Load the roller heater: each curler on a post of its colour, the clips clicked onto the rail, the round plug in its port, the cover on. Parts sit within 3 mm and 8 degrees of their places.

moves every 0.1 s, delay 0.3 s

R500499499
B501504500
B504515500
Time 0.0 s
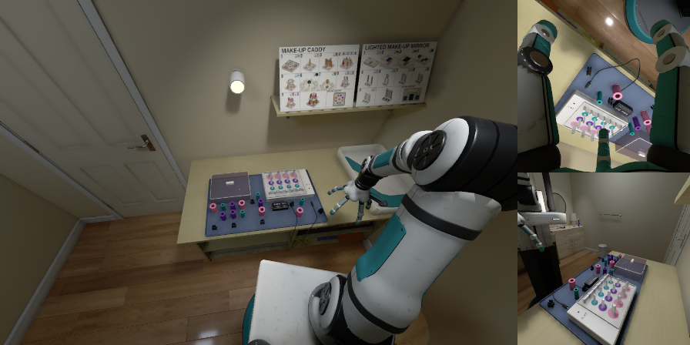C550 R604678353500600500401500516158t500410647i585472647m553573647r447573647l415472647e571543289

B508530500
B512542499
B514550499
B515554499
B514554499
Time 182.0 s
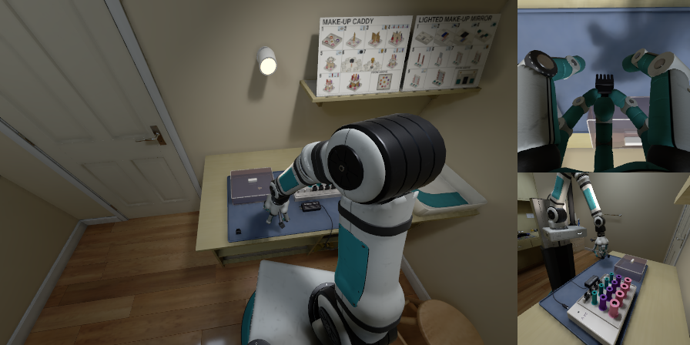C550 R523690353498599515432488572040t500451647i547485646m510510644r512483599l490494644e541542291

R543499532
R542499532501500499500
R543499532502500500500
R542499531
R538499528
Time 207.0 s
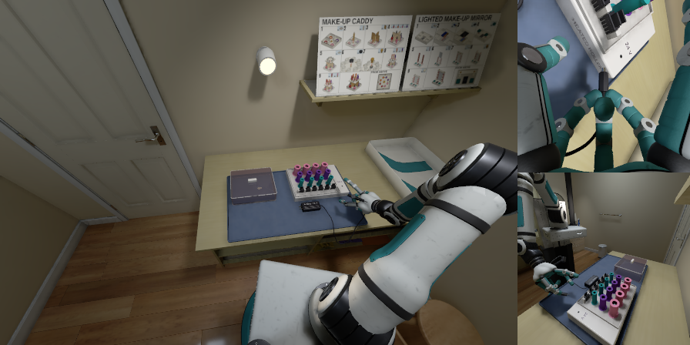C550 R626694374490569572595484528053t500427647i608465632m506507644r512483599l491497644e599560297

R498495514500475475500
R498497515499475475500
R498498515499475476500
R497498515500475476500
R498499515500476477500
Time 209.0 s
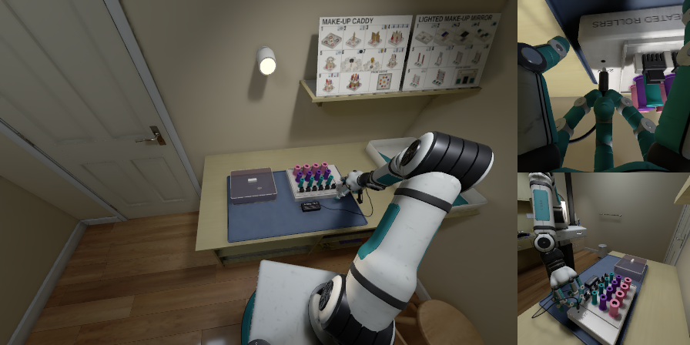C550 R624693399499580560440452563053t500427647i608465632m506507644r512483599l491496644e589563309

R500505501499500498500
R500505501499500498500
R500503500
R499503499
R500503498
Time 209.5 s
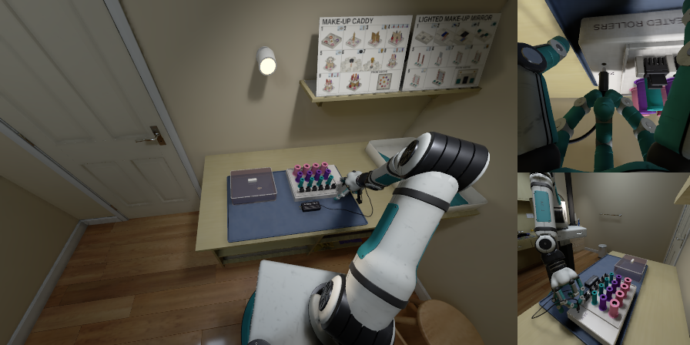C550 R624695399500581559439453564053t500427647i608465632m506507644r512483599l491496644e589564309

R500503498
R500503497
R499503498
hold
hold
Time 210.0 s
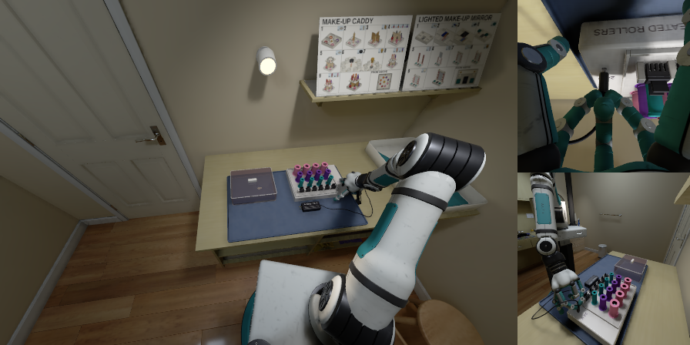C550 R624697399501581559439454564053t500427647i608465632m505508644r512483599l490497644e590565310

hold
R500504498
R500507497
R500509497
R500510497
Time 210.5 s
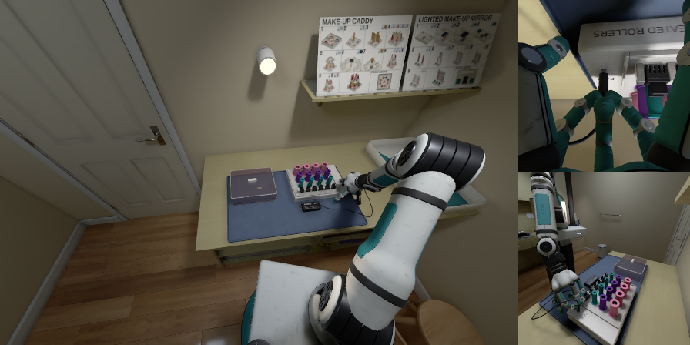C550 R624697399501580559439454564053t500427647i608465632m505508644r512483599l490497644e590565311

R500511497m499493497l507500497
R499511496
R499508498
R500507498m500492497
R500503500
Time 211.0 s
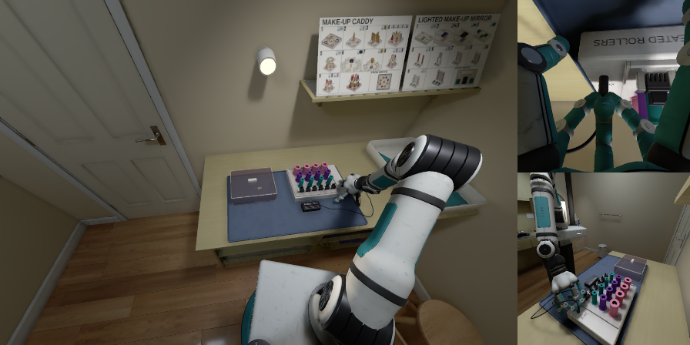C550 R624700399501580560439453563054t500427647i608465632m503510644r512483599l488499644e591567312

R500498502
R500496502
R499495501
Rm496496497l504503497
R500497499
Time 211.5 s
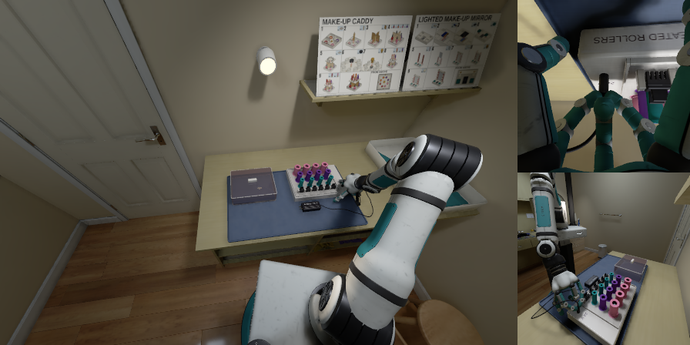C550 R624699399501580559439453564053t500427647i608465632m505508644r512483599l490497644e590566311

Rm495498498l503505498
hold
Rm504506500l493498500
Rm505506500l493497500
hold
